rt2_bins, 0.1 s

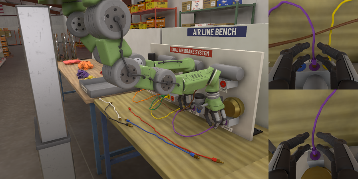R 631 -151 888, 18 -3 -98, 12 99 -1, 17, tips 19 -17 146, 18 16 147, -18 16 146, -18 -16 146. L 631 76 898, -2 0 -100, 9 100 0, 17, tips 19 17 147, 18 -16 147, -18 -16 147, -18 16 147. Base. Camera -131 -816 1360, 41 87 -28, 90 -44 -4

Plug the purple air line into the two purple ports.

0 127 128 133 129 129 128 217 128 128 128 128 128 128 128 127 128 128 129 127 120 128 128 128 128 128 218 128 128 128 128 129 128 128 128 128 128 128 128 128 128 128
